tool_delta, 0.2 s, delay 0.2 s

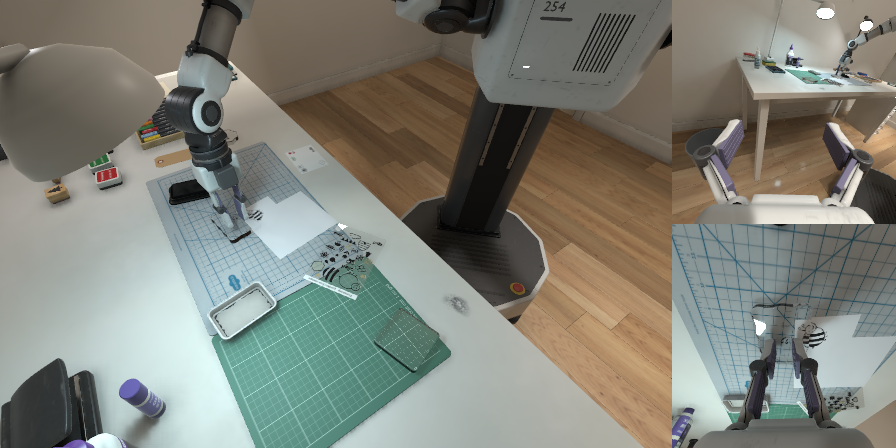R -210 500 492, 9 99 -11, 76 0 65, 21. L 713 443 150, -99 7 -13, -14 -14 98, 96. Camera 532, -1 73 68, 100 1 0

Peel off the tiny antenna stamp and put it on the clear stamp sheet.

R500500500500500500485 L500500500
